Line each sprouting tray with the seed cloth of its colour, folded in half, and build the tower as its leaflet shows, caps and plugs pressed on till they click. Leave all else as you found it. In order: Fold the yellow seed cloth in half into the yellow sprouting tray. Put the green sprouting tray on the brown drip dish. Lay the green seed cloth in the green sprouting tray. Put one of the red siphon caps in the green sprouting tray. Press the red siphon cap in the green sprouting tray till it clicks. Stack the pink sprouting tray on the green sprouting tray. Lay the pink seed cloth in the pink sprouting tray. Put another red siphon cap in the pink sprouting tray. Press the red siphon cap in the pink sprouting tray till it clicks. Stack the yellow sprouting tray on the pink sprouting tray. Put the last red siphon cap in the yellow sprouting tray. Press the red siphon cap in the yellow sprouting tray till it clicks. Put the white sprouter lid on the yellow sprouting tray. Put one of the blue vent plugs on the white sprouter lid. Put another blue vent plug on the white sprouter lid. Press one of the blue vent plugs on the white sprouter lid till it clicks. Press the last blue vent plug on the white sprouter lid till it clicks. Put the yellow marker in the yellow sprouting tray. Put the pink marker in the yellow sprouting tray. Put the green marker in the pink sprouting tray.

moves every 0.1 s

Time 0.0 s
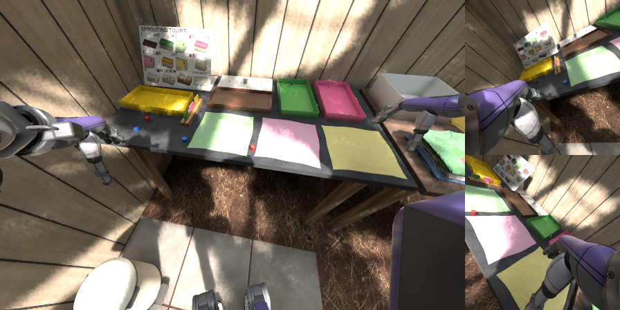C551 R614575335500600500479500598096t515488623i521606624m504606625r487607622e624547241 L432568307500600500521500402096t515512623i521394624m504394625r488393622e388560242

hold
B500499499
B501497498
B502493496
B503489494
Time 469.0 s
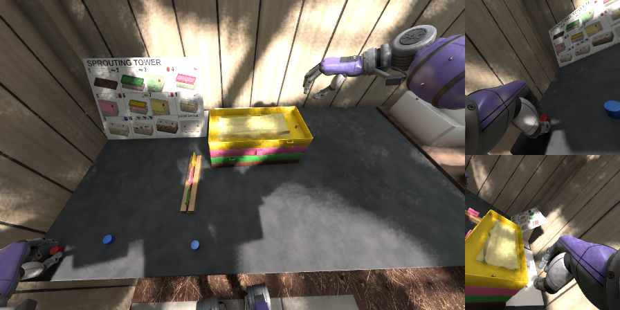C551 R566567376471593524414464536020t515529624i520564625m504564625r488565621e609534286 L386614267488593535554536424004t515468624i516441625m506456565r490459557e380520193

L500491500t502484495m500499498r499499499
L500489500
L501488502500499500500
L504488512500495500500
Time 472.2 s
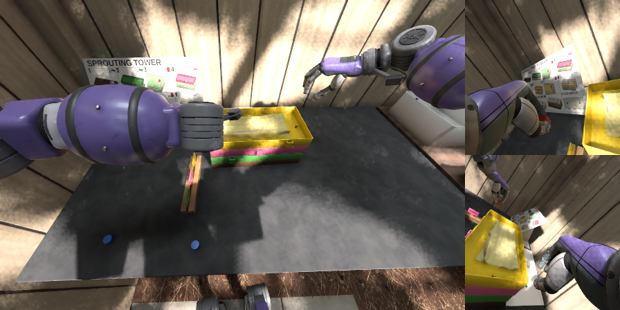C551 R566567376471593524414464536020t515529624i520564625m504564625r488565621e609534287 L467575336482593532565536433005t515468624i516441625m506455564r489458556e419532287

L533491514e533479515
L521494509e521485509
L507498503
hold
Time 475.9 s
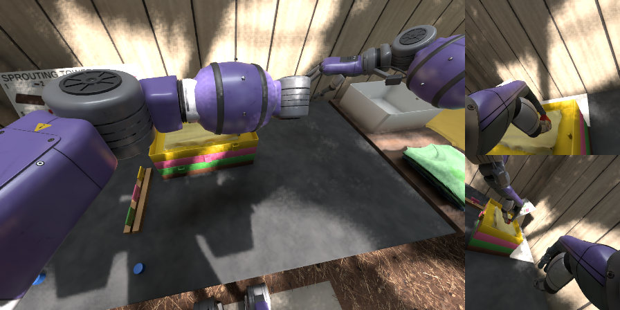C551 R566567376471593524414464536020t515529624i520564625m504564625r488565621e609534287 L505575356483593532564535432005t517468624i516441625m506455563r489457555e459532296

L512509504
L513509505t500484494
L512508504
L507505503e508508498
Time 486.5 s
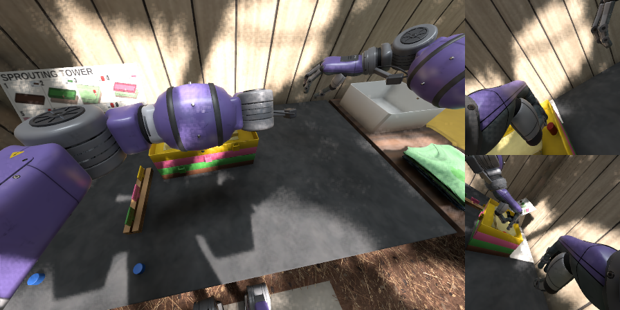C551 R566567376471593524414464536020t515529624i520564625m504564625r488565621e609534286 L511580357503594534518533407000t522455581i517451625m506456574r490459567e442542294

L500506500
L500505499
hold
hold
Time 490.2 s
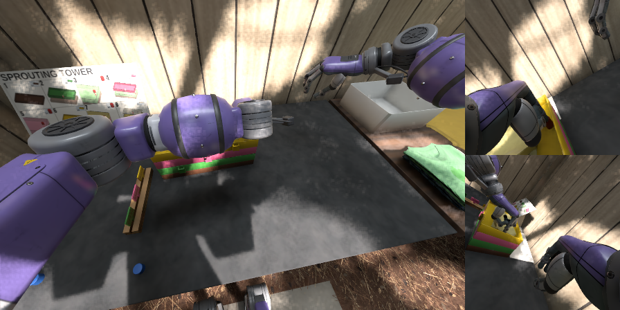C551 R566567376471593524414464536020t515529624i520564625m504564625r488565621e609534286 L511585357503594534518533408000t521456580i517454624m506456574r490459567e442546293

L500482500i500501500
L500479499i500499500e499486503
L498480499499501500500
L487483494497503502500i500497501
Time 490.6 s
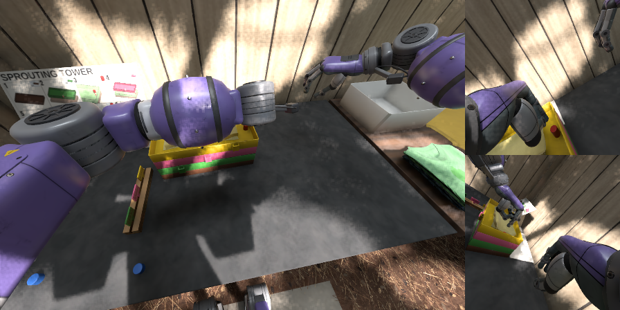C551 R566566376471593524414464536020t515529624i520564625m504564625r488565621e609534286 L510576356503594533517532407000t521456580i518454623m506456574r490459567e441541294

L475487488494504504500i500499500
L470488484492505505500i500501500
L470489484492506505500i500501500e470486493
L470488484492506505500i500499501e470485492
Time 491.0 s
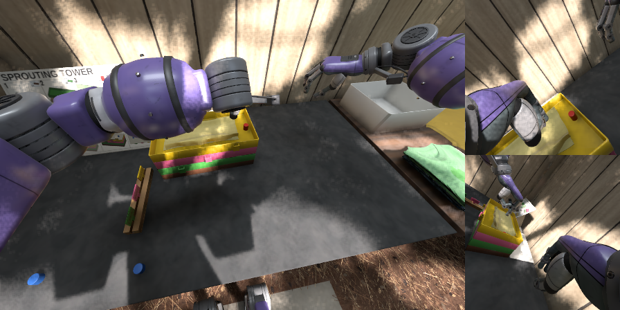C551 R566566376471593524414464536020t515529624i520564625m504564625r488565621e609534286 L497571350498597523507523403000t521456580i518453624m506456574r490459567e429536291

L469490483492506505500e470488490
L466495480493508503500e464494484
L461499477494511502500e455497476
L459502475495512501500e454499471
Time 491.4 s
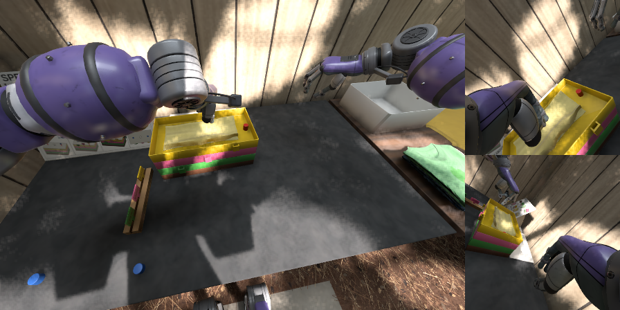C551 R566567376471593524414464536020t515529624i520564625m504564625r488565621e609534286 L482569340496599514493514401000t521456580i518453624m506456574r490459567e413533284

L460503474495512500500e456500467
L460503474495512500500e458499463
L461502475495512501500
L459502474494512501500
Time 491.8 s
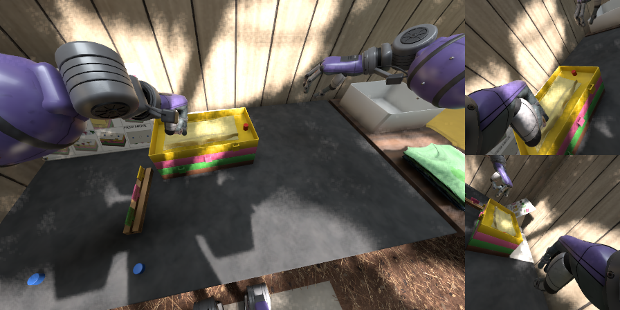C551 R566567376471593524414464536020t515529624i520564625m504564625r488565621e609534286 L464570328497600508475507403000t521456580i518453624m506456574r490459567e394533268

L460503475494512500500
L461502475495512500500
L461502475495512501500
L459502474495513501500
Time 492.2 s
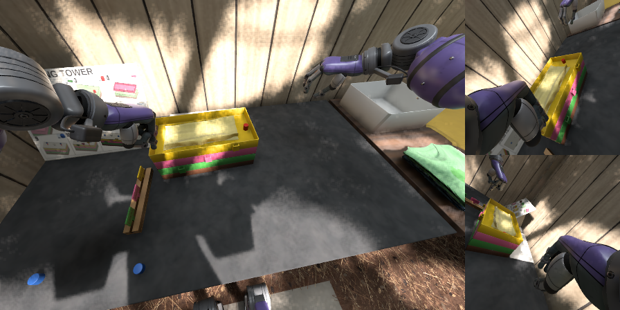C551 R566567376471593524414464536020t515529624i520564625m504564625r488565621e609534286 L449570318498600502460501408000t521456580i518453624m506456574r490459567e382532248

L462502476495512501500
L477501486497507500500
L492501496
L500501500
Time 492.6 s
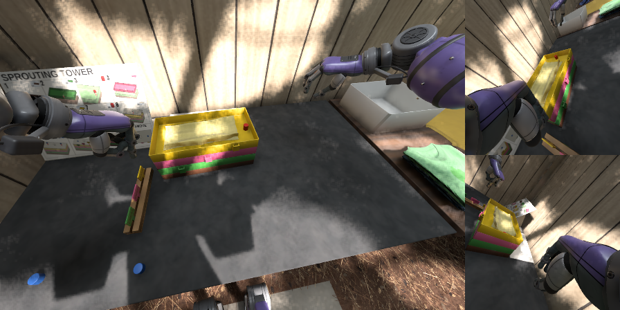C551 R566567376471593524414464536020t515529624i520564625m504564625r488565621e609534286 L439571311498600498450497414000t521456580i518453624m506456574r490459567e378531236

hold
B500500501
B500500511
B501500528
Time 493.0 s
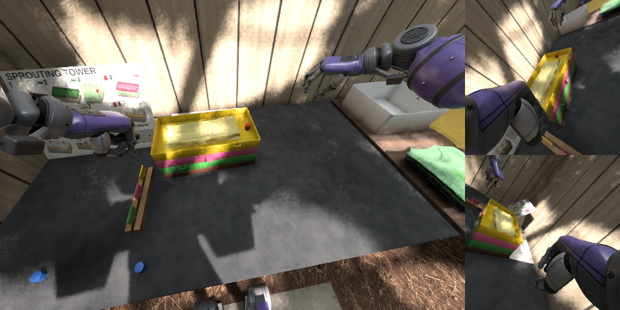C551 R566567376471593524414464536020t515529624i520564625m504564625r488565621e610534285 L439571311498600498450497413000t521456580i518453624m506456574r490459567e378531238

B502500546
B502500555
B501500553
B501500544
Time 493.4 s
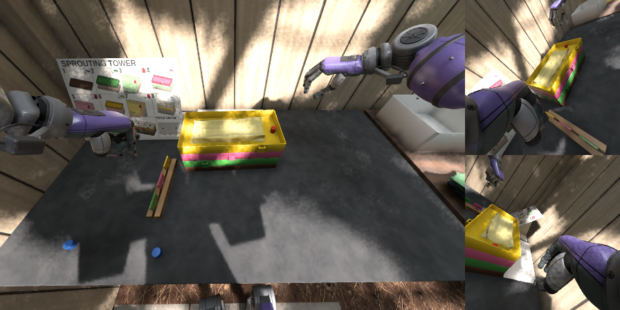C551 R566567376471593524414464536020t515529624i520564625m504564625r488565621e611534284 L439571311498600498450497413000t521456580i518453624m506456574r490459567e379531239

B501500529
hold
hold
hold
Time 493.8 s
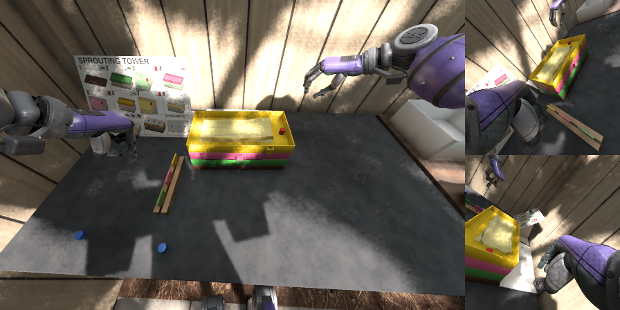C551 R566567376471593524414464536020t515529624i520564625m504564625r488565621e609534286 L439571311498600498450497413000t521456580i518453624m506456574r490459567e378531236

hold
hold
hold
Rt500497501i501504501m500501501
Rt500487502i501517503m501510502r500492495
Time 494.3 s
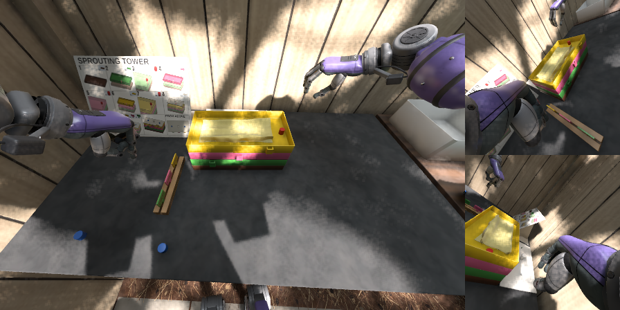C551 R566567376471593524414464536023t515527625i521566626m504565625r488565621e609534286 L439571311498600498450497413000t521456580i518453624m506456574r490459567e378531236

Rt500472502i502529502m501525503r501478479
Rt500465498i502532499m502535500r502476461
Rt500471496i502526496m502532498r500484454
Rr501496467
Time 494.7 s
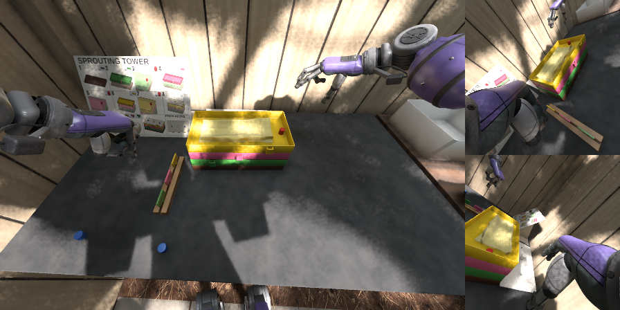C551 R566567376471593524414464536089t515495625i523600626m505598627r489539583e609534286 L439571311498600498450497413000t521456580i518453624m506456574r490459567e378531236

Rr501500485
Rr501500495
Rr500501497
Rr500501498
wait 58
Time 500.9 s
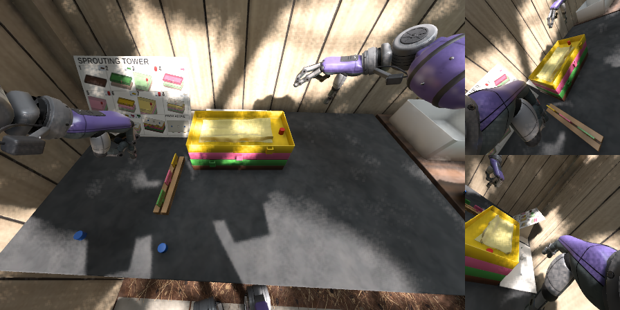C551 R566567376471593524414464536096t515488623i524606624m506606625r490540566e609534286 L439571311498600498450497413000t521456580i518453624m506456574r490459567e378531236

R487501505497506498500t500509502i500497501m500496500
R474503510494512496500t500514502i500491501m500491500
R467503513493515496500t500516501i500489501m500488500
R468503513493515496500t500512500i500488500m500488500
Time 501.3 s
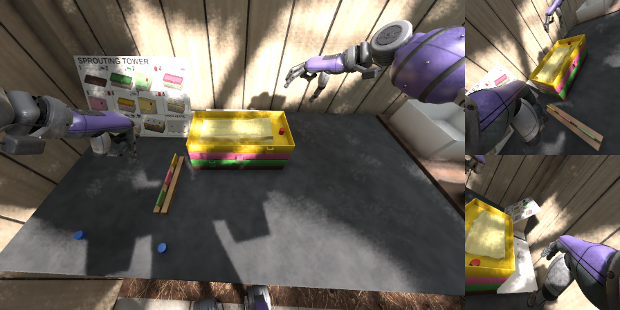C551 R556568380480596520420472553078t515503625i523596626m506596625r490540566e607533289 L439571311498600498450497413000t521456580i518453624m506456574r490459567e378531236

R468503513493515496500t500510500i500489500m500488500
R468503513493515495500t500507500i500489500m500488500
R468503512493515495500t500506500i500501500m500499500
R469503512493514496500t501515499i500497500m500497500r500500499e477488521
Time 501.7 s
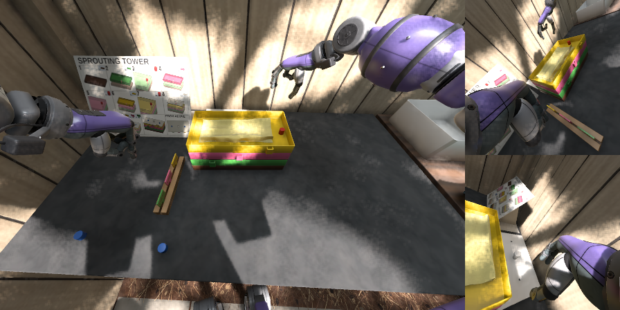C551 R544570385489599513430483570060t515511624i523586626m506585625r490540566e600530297 L439571311498600498450497413000t521456580i518453624m506456574r490459567e378531236

R469503512493514496500t500501500m500498500r501500500
R469503513493515496500t500499500i500496500m500495500r501500500
R470504513493515496500t500495500i500496500m500495500r500500501
R470505512493514496500t500505500i500498500m500498500r499500500
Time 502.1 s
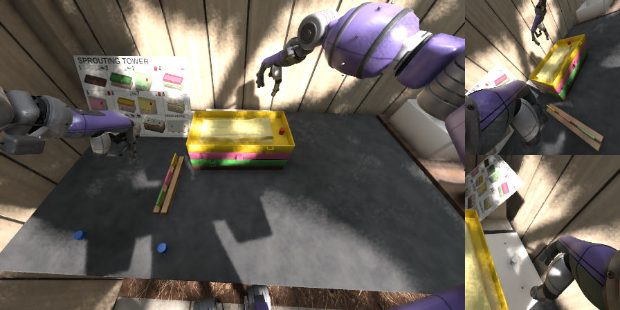C551 R530571390498600502448497586054t515513624i523583626m506581625r490540566e587525306 L439571311498600498450497413000t521456580i518453624m506456574r490459567e378531236

R472508510496512497500t501522496i500491499m500492498r499500498
R476512508499510499500t500501500i500499500m500499500r500500499
R479514506500509500500t500493500i500499500r500500501
R479515506500509500500r500500501
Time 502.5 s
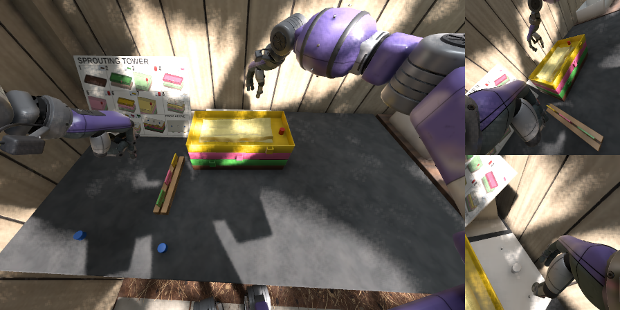C551 R520576393500600499461500592044t515520624i523580625m506579625r490540565e575525311 L439571311498600498450497413000t521456580i518453624m506456574r490459567e378531236

R479515507501509500500
R479514506501508500500e478502507
R479515506500508500500e476503506
R480514506500508500500e475504505
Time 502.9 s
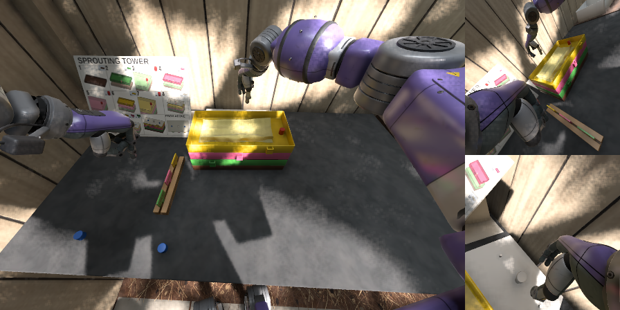C551 R510583396500600499474500597051t515513624i523580626m506580625r490540566e565527314 L439571311498600498450497413000t521456580i518453624m506456574r490459567e378530236

R486517504500505500500
R493518503
R498521501
R498519501
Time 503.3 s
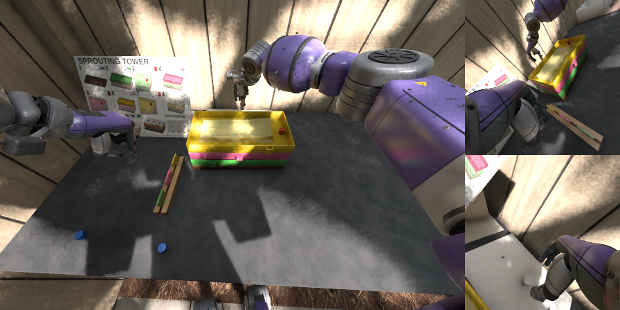C551 R507591398500600500477500597052t515513624i523580626m506580625r490540566e559531315 L439571311498600498450497413000t521456580i518453624m506456574r490459567e378531236

R498512501
hold
hold
hold
R500508502
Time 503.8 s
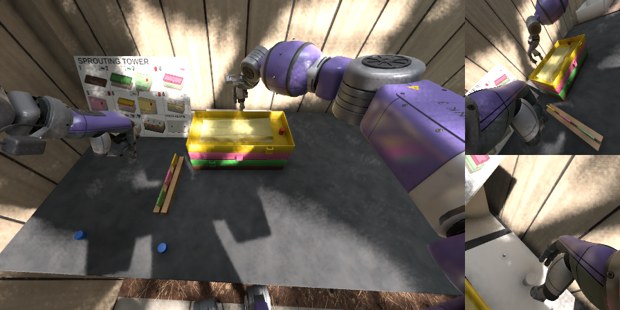C551 R507593398500600500477500597052t515513624i523580626m506580625r490540566e558533315 L439571311498600498450497413000t521456580i518453624m506456574r490459567e378531236

R500516504
R500521505500501500500
R500519505
R500516503
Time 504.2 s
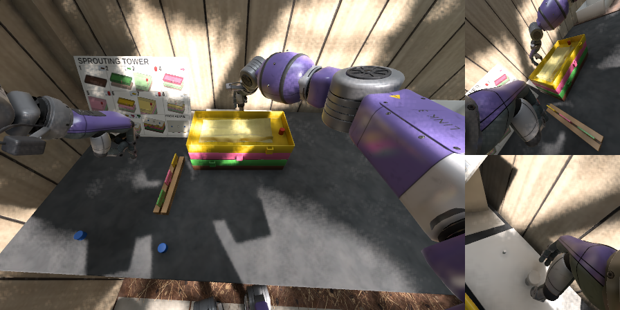C551 R507601400500600500478500597052t515513624i523580626m506580625r490540566e554538315 L439571311498600498450497413000t521456580i518453624m506456574r490459567e378531236

R500512501
R499512500
R500511500
R500507500
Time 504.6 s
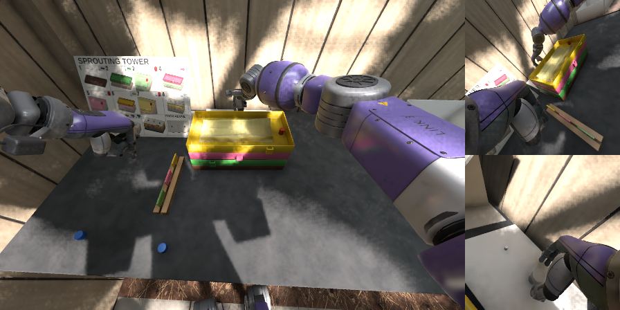C551 R507606400500600500478500598052t515513624i523580626m506580625r490540566e552541315 L439571311498600498450497413000t521456580i518453624m506456574r490459567e378531236

hold
R500500500
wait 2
R500502500
R500504500
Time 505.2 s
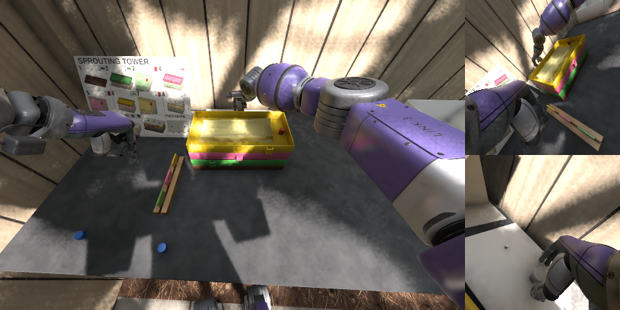C551 R507607400500600500478500598052t515513624i523580626m506580625r490540566e552541315 L439571311498600498450497413000t521456580i518453624m506456574r490459567e378531236

R500505500
R500505500
R499505500500499500500
R499505500
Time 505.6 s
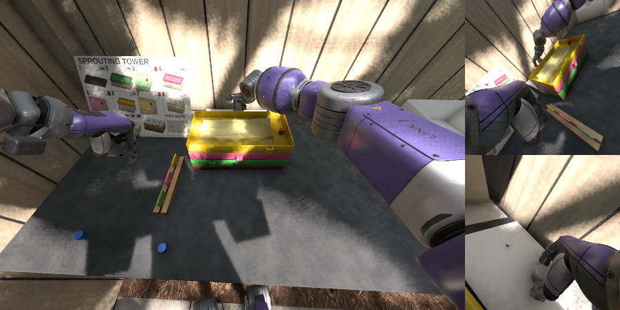C551 R506609400500600500477500597052t515513624i523580626m506580625r490540566e551542315 L439571311498600498450497413000t521456580i518453624m506456574r490459567e378531236

R500503500
hold
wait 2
Rt500504500i500497500m500497500
Rt500506500i500495500m500495500
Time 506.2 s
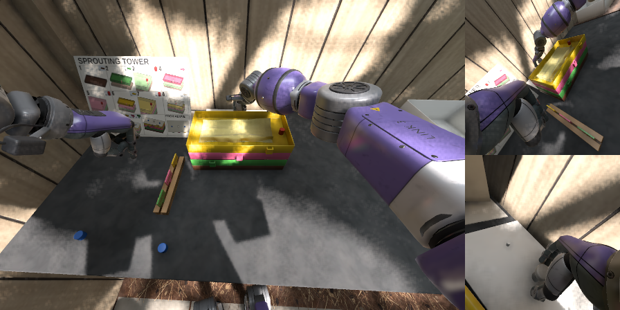C551 R507610400500600500477500597051t515514624i523580626m506580625r490540566e551543314 L439571311498600498450497413000t521456580i518453624m506456574r490459567e378531236

Ri500495500
Rt500504500i500495500m500495500
Rt500503500i500495500m500495500
Rt500503500i500495500m500495500
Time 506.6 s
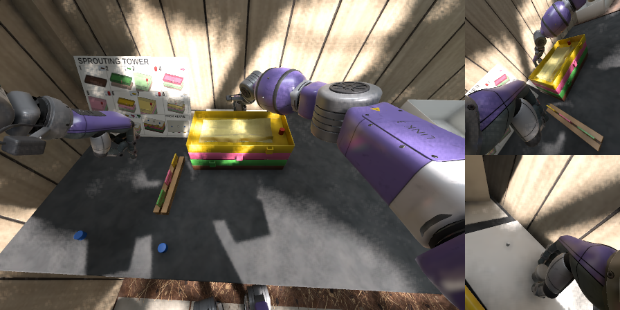C551 R507610400500600500477500597037t515520624i523572626m506572625r490540566e551543314 L439571311498600498450497413000t521456580i518453624m506456574r490459567e378531236

Rt500503500i500495500m500495500
Rt500503500i500495500m500495500
Rt500503500i500494500m500495500
Rt500504500i500494500m500495500
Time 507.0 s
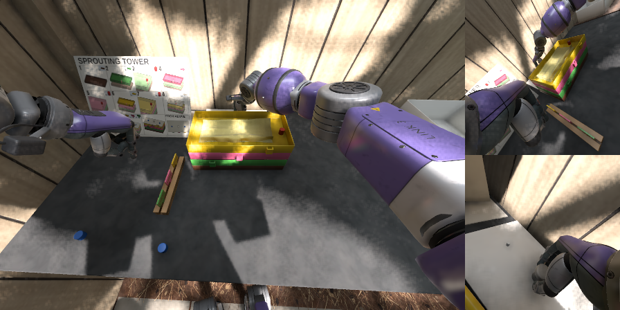C551 R507610400500600500477500597027t515523624i523566626m506566625r490540566e551543314 L439571311498600498450497413000t521456580i518453624m506456574r490459567e378531236

Ri500494500m500495500
Rt500504500i500494500m500495500
Rt500499500i500499500m500495500
Rm500495500
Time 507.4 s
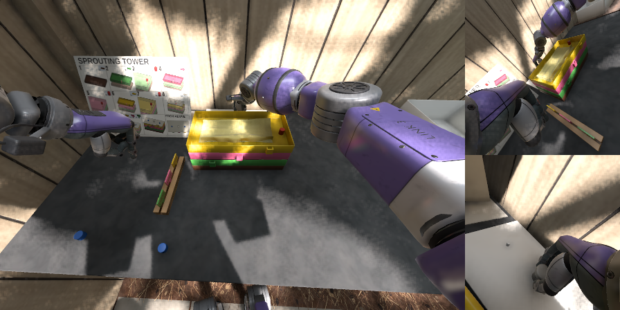C551 R507610400500600500477500597022t515525624i524563626m506560625r490540566e551543314 L439571311498600498450497413000t521456580i518453624m506456574r490459567e378531236

Rm500495500
Rt500508499i499494499m500497499
Rt501521495i498488497m500492496r500500497
Rt502527492i498485495m500490494
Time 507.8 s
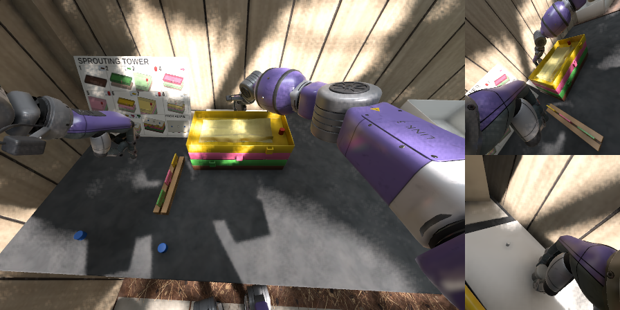C551 R507610400500600500477500597018t515527624i523561626m506558625r490540565e551543314 L439571311498600498450497413000t521456580i518453624m506456574r490459567e378531236

Rr500500497
Rt502525492i498486495m499489495r500500497
hold
Rr500500497
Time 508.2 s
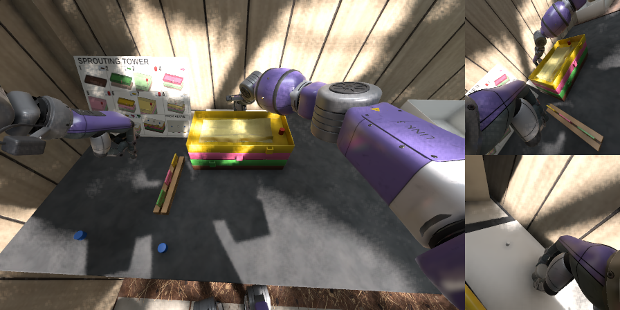C551 R507610400500600500477500597016t515527624i524560626m506558625r490540561e551543314 L439571311498600498450497413000t521456580i518453624m506456574r490459567e378531236

Rr500501497
hold
Rr500501497
hold
